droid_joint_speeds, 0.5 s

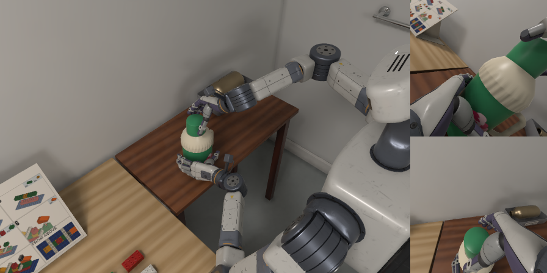R joints 91 24 -93 103 43 -73 127, 621 24 247, 26 51 -82, 89 -46 0, 96, tips 15 -9 124, 21 102 125, 4 102 126, -13 102 121, -28 100 105. L joints 21 17 -53 97 -46 -56 156, 614 28 85, 77 -58 -25, -61 -79 -2, 96, tips 15 27 115, 21 -121 114, 4 -121 116, -12 -120 113, -28 -116 93. Torso joints 669. Base. Camera 7 562 1010, 51 -48 -72, -71 -71 -3

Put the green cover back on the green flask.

[0.05, 0.03, 0.05, 0.03, 0.07, -0.04, -0.04, 0.01, 0.000, 0.000, 0.000, 0.000, 0.000, 0.000, 0.000, 0.000, 0.000, 0.000, 0.000, 0.000, 0.000, 0.000, 0.000, 0.00, 0.00, 0.00, 0.01, 0.00, 0.00, 0.00, 0.00, 0.000, 0.000, 0.000, 0.000, 0.000, 0.000, 0.000, 0.000, 0.000, 0.000, 0.000, 0.000, 0.000, -0.001, -0.002, 0.000, 0.000, 0.000, 0.000]
